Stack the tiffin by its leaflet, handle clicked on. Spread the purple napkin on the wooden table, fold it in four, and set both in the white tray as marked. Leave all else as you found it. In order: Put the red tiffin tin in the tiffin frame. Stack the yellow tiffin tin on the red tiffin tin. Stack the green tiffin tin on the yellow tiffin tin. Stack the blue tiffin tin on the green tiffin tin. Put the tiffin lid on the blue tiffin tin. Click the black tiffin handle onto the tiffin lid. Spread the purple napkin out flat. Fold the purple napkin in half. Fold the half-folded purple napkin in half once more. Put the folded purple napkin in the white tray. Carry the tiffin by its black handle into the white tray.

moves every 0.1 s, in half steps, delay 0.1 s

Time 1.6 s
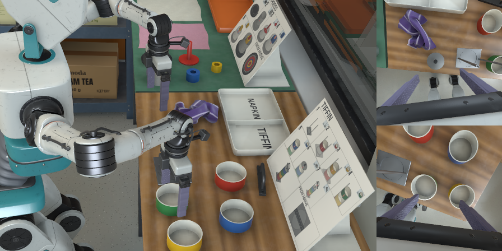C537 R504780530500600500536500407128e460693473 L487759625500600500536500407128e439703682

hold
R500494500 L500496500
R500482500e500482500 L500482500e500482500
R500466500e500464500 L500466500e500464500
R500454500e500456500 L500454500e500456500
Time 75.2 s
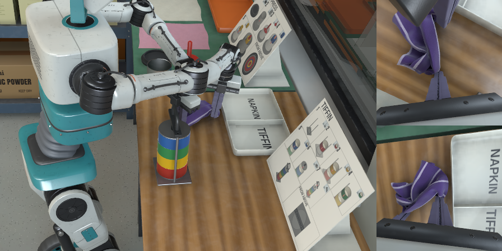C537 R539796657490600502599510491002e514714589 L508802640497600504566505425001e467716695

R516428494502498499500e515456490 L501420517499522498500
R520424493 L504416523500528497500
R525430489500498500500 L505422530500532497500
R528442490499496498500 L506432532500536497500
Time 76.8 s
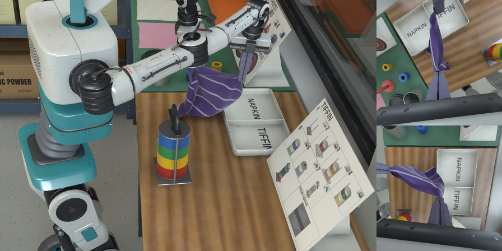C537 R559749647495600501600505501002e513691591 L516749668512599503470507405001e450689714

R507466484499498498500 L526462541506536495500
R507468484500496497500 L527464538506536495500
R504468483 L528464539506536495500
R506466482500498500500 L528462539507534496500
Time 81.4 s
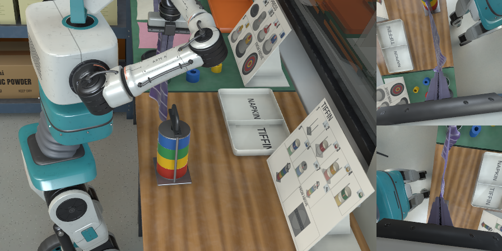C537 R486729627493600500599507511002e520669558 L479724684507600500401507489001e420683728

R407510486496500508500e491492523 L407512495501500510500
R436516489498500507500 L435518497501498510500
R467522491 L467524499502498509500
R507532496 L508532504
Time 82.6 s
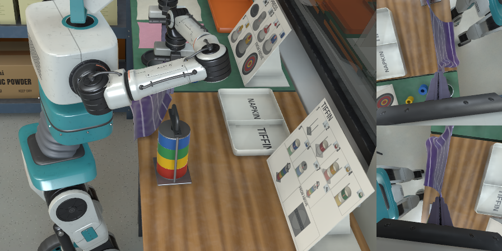C537 R499756628495600500599505511002e525681557 L493752685501600499401501489001e429693727

R565586503 L567586511503498495500e535526486
R564586501500500494500 L566588513503498495500
R561586501 L566588513503498495500
R559584502499500496500e503540510 L564586511504498492500
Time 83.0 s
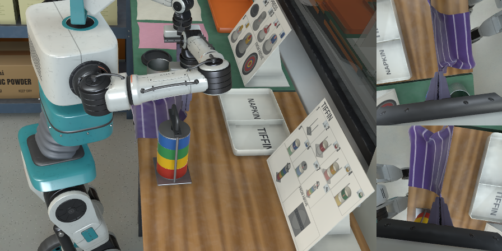C537 R513774630498600501599502511002e527692557 L508771687504600499401503489001e438700724

R558586501e502540512 L563588512
R557584502 L561586514502500493500
R555578500 L560582512504498492500
R550560500 L554566512505498493500
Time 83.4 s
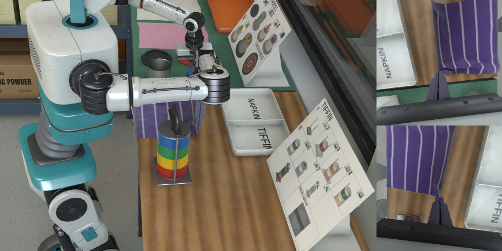C537 R525792632499600500599501511002e527701559 L522789689508600499401508489001e447708718

R544544499 L549548511
R541532499 L546534511503498495500
R541524499 L545530509
R538518499 L540524511
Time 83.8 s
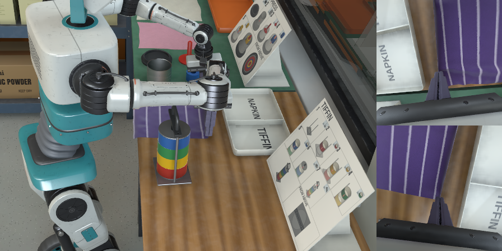C537 R536801633499600501599501511002e527709562 L534800690511599500401511489001e456716709

R530514498 L532520510503500497500
R516510497 L518512509
R505506496
hold
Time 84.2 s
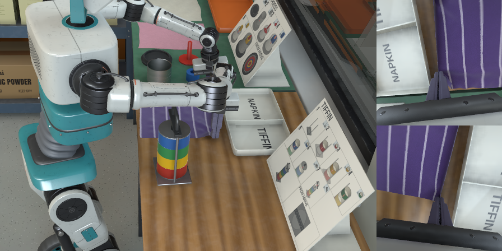C537 R540802633500600501599500511002e526710563 L538801690512599500401512490001e459717706

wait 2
L499506508
R503504495 L500506506
R509504492 L501506502
R511504491 L503506500
R512502493 L502506499
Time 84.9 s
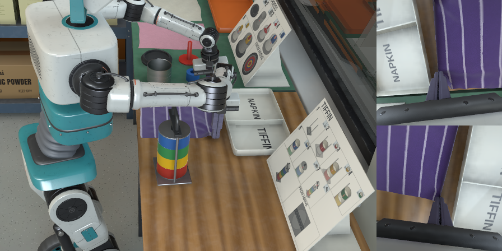C537 R541802633500600501599500511002e526711563 L539801690512599500401512490001e459717705

R509502492497500500514 L502506499503498500514
hold
R502504496
hold
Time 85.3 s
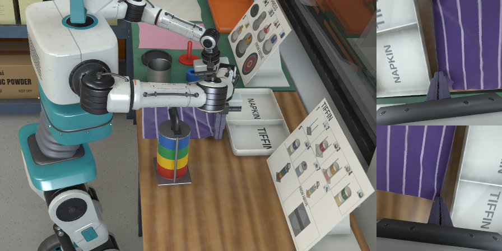C537 R542802632500600500599500511002e526711563 L539802689512599501401512489001e460718705

R499502498500500500500
hold
R506500500
R517500501e499496511 L503500500
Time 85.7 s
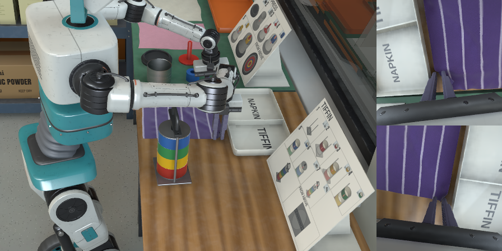C537 R543803632500600500599500511016e526711563 L539802690512599502401512489015e460718705

R518494503 L504492502
R513478502 L503478500
R502462499 L496460498
R489444499 L486444493e487466522
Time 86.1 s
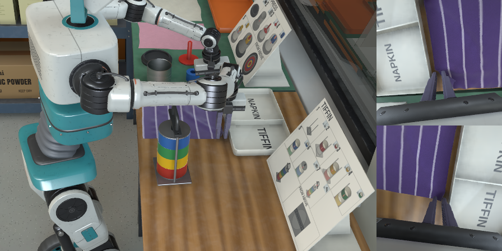C537 R546801632500600500599500512016e526709564 L540800690512599502401512489015e460717705

R480446501 L479446491e484464524
R479460500 L477462491
R483478499 L484480493498500501500
L493492498
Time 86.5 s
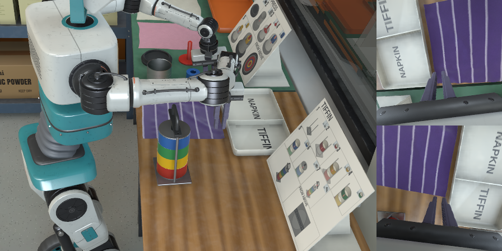C537 R542790632500600500599500511016e527703561 L536789688513599502401513489015e457710709

hold
hold
hold
R484500500500500500524 L484500500500500500524
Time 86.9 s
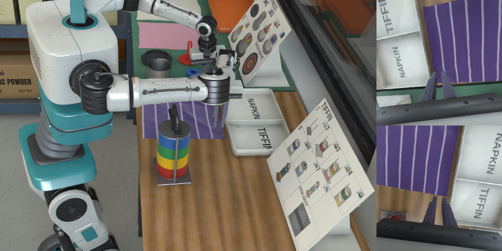C537 R541789632500600500599500511016e527703561 L535788688512599501401512489015e456710710

R463500500 L466500503
R438500498500502497500 L440500509500500503500
R417500497 L417502510
R404500497 L403502512498502504500
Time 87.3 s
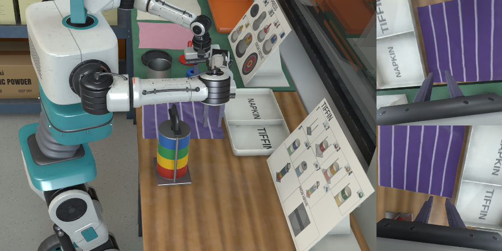C537 R533789632501600500599499511040e527702559 L527788689511599502401512489039e451710715

R398500497500500500500e498482513 L397502514500502506500e459500529
R394502495499500498500 L394504514500500506500e423488542
R394502495499502498500 L391504513498500504500
R392502497 L391504513498502504500
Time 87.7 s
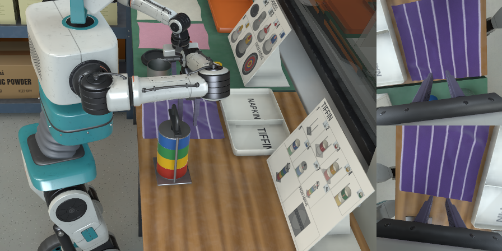C537 R508789631503600500599497510040e527698563 L502789692509600502401509490039e429708727

R394504498500502500500 L394508514498502507500
R401506497 L401508513
R410508495500500500500 L410508511500500506500
R432510497500500500500 L431510508
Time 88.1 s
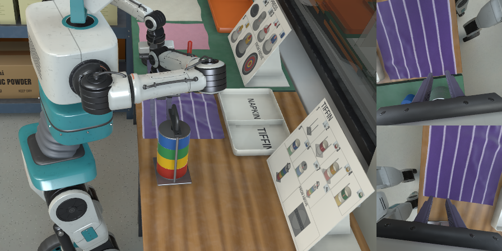C537 R488790630504600500600496509040e525699570 L483790694507600501401507491039e415708731

R457510499 L457510505
R479506500 L481508503500502503500
R494502500e498492504
Re500494500 L500500500
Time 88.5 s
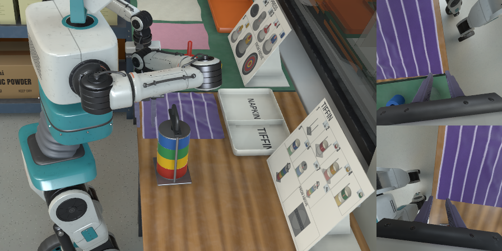C537 R478792630504600500600496509040e522701576 L472792695505600501401505491039e405708732

R500500500500500500500
hold
R500500500500500500494 L500502500500500500496
R500508500 L500508500
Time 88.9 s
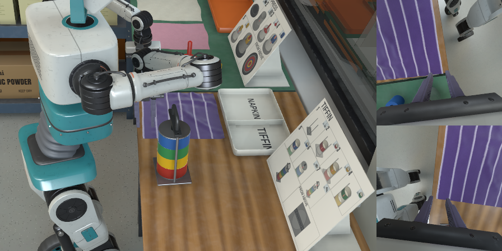C537 R478792630504600500600496509040e522701576 L472792695504600500400505491039e406708732

R500518500 L497516500
R498528501 L497528500
R497538500 L497538500
R499540498 L497540500
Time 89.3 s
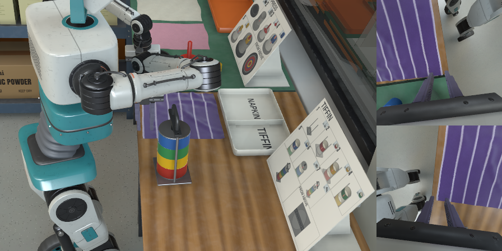C537 R477797630504600500600496509034e522703577 L472797695504600500400504491035e406709732

R500536500 L498536501e507504499
R501526502 L500528500
R500518500500500500489 L502518499500500500488
L503508500
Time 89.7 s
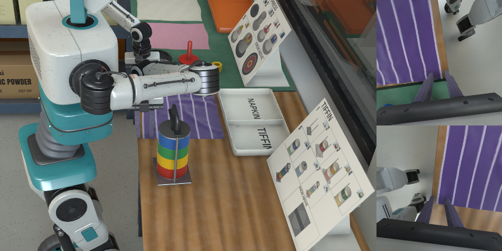C537 R477804630504600500600496509034e521708578 L471804695504600500400504491035e408711732

R503504500502500499478 L504504502500500500476
R506504500 L507504502
R516504500499500498478 L510504502500500497464
R513504500 L508504501
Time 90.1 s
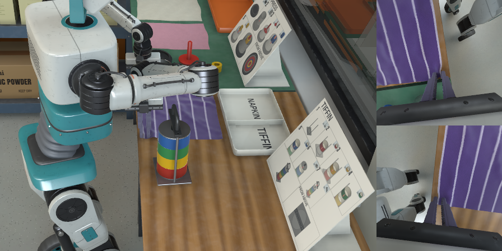C537 R478804630504600501599496509000e521708577 L473804695505600500400505491002e409711732

R510504499 L506504500
R508504501 L506504500
hold
R504504499
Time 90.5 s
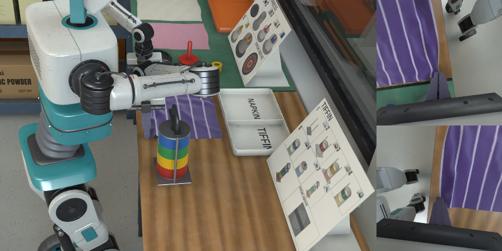C537 R479804630504600500599496509000e522708577 L474804695505600500400505491002e409711732

hold
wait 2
R502492499
R504480499500500500530
R507470502
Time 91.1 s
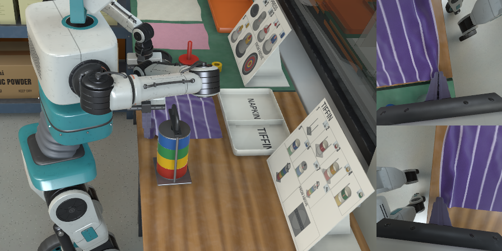C537 R479802630504600500599496509000e522707576 L474804695505600500400505491002e409712732

R508466501500500500540
R507472502500500500540
R506484500e500482500
R503494500
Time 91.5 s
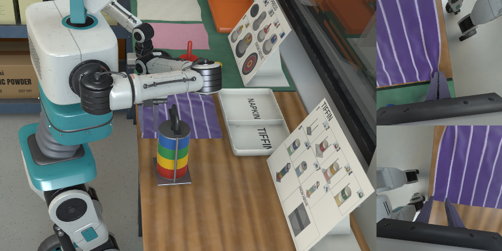C537 R481796630504600501599496509044e523703575 L474804695505600500400505491002e409711732

hold
hold
hold
R494502500500500500495
R489508499
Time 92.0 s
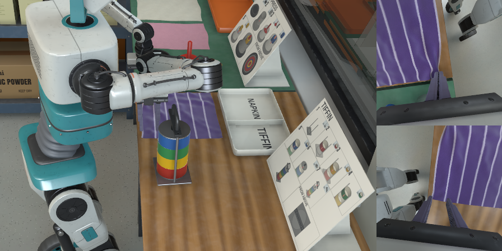C537 R481796630504600501599496509044e523702575 L474804695505600500400505491002e410711732

R485518497498500501500
R485524497
R489528499
R494526500
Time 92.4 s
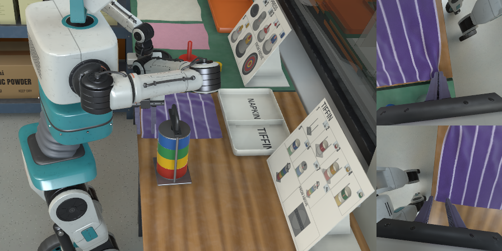C537 R478800629504600500600496509039e522705577 L474804695505600500400505491002e410711732

R500522500
R500516500501500502487
R501508502
R503502500500500500490
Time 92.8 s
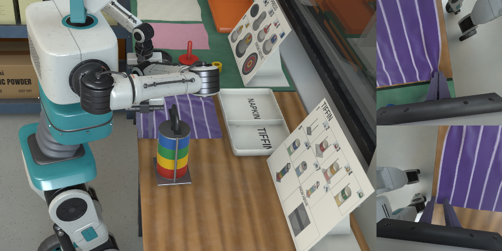C537 R477804629503600501600497509026e522708577 L474804695505600500400505491002e410711732

R506504500500500500490
R508504501500500500492
R510504499500500500492
R510504499
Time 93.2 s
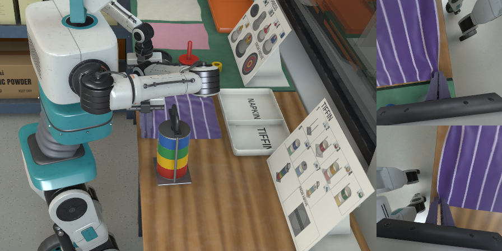C537 R478804630503600501600497509008e522708577 L474804695505600500401505491002e410711732

hold
hold
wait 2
R510490502 L504490502500500503500
R518474503498500501500 L513474502
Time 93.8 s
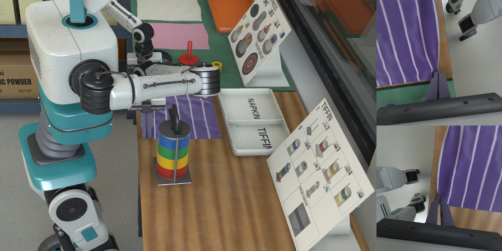C537 R479804630503600501600497509008e522708576 L474804695505600500401505491002e410711732

R528450502498500504495 L528450502501500504500
R539432503 L539432503500498506500
R554424505500500503500 L552424503500498506500
R565426506500500503500e511456460 L561424504
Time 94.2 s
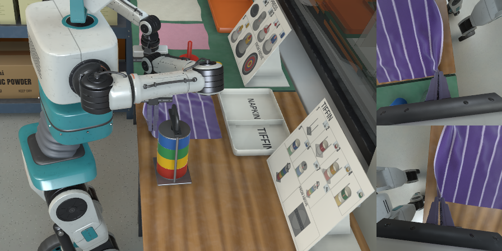C537 R487792630501600500600499509005e525699569 L481792696502600500400502490002e417707731

R576434506e507460465 L572434505500500503500
R562456505 L561456504
R529482504 L531482503
hold
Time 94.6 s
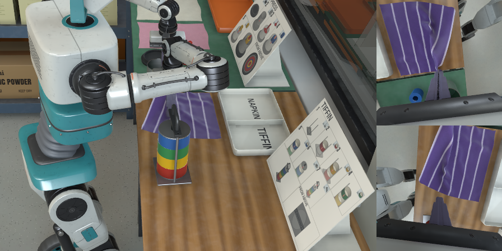C537 R500780632500600500600500509000e526694564 L493780697499600500400499490002e426704729

hold
R500502500500500500500
hold
hold
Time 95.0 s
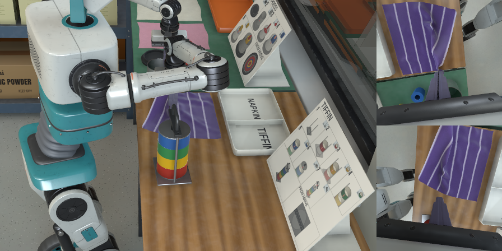C537 R500779632500600500600500510000e526694564 L494780697500600500400500490002e426704729

R488508507500506500537 L500500500
R473518515499512498500
R453532524499520496500
R436544536499528496500
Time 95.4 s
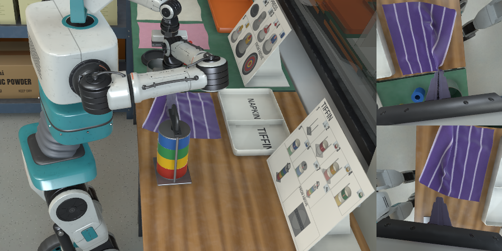C537 R496782634501600499600499503000e525696570 L494780697500600500400500490002e426704729

R424550540500532497500
R424554540502532496500
R441562532502526496500
R460564524502518499500e472536544
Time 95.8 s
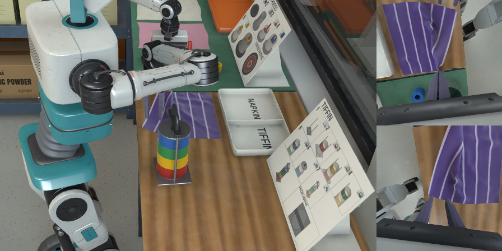C537 R482792641503600499598496482037e519702582 L494780697500600500400500490002e426704729

R481554511
R495536504502502499488
R502518499
R503506500500500500475
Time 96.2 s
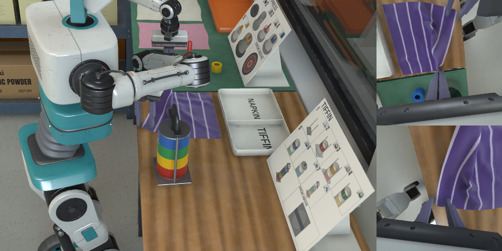C537 R477804645505600499596495474037e515708589 L494780697500600500400500490002e426704729

R506506498
R510506497500500500467
R515504496
R512504495
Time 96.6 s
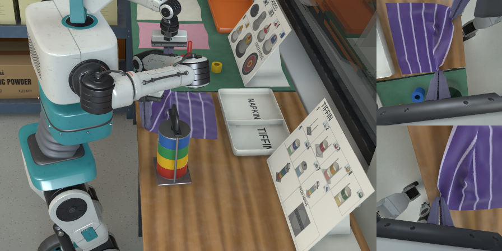C537 R478804644504600499596496474002e515708588 L494780697500600500400500490002e426704729

hold
R503502497
R503498497
R503496497
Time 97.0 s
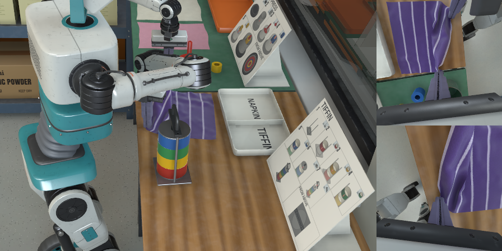C537 R479804644504600499596496474002e516708588 L494780697500600500400500490002e426704729

hold
R500498500
hold
hold
R509486498500496500500 L504498499
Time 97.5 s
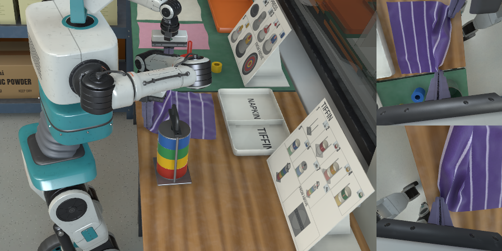C537 R479803644504600499596496474002e516708587 L494780697500600500400500490002e426704729

R519468492500492500500 L510494499500502500500
R537448485500488503500 L517490499
R553432479500482503500 L523488496500504500500
R565424474500480503500e529452439 L527486495500504500500
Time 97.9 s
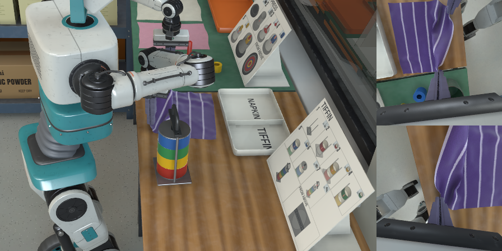C537 R483797642504600499598496479002e519704583 L496778697500600500400500491002e428704728

R569426470498478504500e524450438 L527484495500504500500
R572432471498478504500 L527486498500504500500
R568442472500480503500 L524488498500504500500
R554456478501486502500 L520488499502504499500
